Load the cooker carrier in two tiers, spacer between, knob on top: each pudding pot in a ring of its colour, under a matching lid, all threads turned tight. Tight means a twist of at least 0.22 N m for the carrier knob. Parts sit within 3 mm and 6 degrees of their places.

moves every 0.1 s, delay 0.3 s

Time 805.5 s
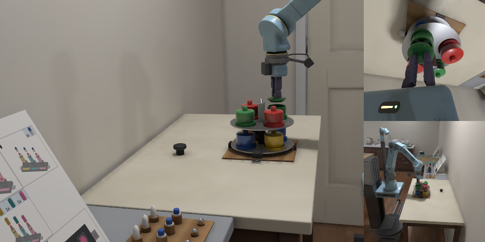C514 R562569585500600500523500403014e617475541

R500509500
R500507500
R500505500
R500503500
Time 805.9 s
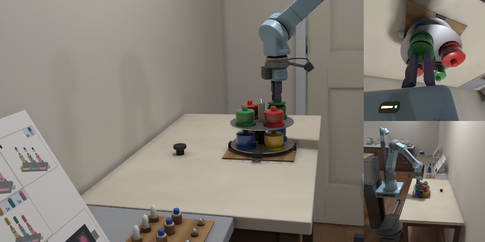C514 R562572585500600500523500403014e616476542

hold
hold
R500500500500500500510
R500500500500500500509
hold
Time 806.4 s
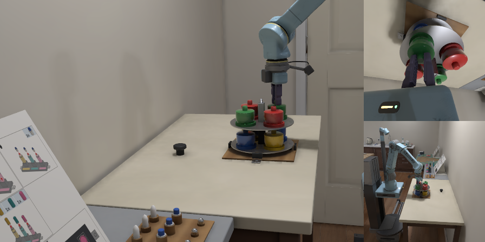C514 R562574585500600500522500403014e616476543

hold
R500495499500498500500
R500486498500494499500
R493477497500490499500
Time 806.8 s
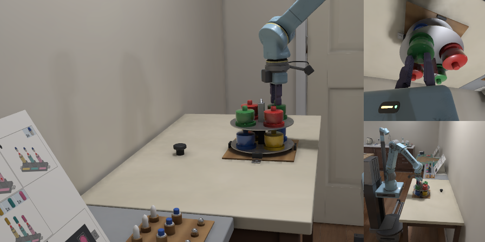C514 R562574585500600500522500403023e616476543

R480472497500487500500
R466479497500486500500
R454494496500486500500
R448508495500486500527
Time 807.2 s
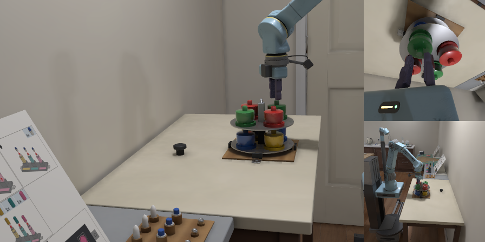C514 R560567584500600500533500406023e616475540

R448516495500486500500e467520528
R448520495500486500500
R450522495499487500500
R450523494500486501500
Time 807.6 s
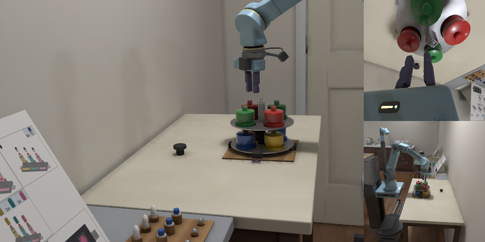C514 R539565582500600500553500415027e604481550

R451525495500486501500
R451527496500486501500
R452530496500486500500
R458530496500486500500
